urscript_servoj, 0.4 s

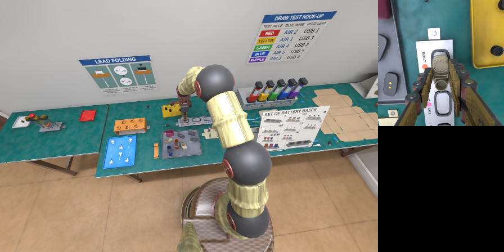R joints -21 34 27 79 0 39 104, 630 230 68, 0 0 -100, 99 12 0, 27. Torso joints 255. Base. Camera 47 195 930, 51 0 -86, 1 -100 0
servoj([-0.3629, 0.5947, 0.4741, 1.3846, 0.0070, 0.6817, 1.8078])
rq_move(203)
set_torso([0.255])
set_base([0.000, 0.000, 0.0000])

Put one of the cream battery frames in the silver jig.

servoj([-0.3629, 0.6191, 0.4852, 1.3755, 0.0072, 0.6538, 1.8074])
rq_move(217)
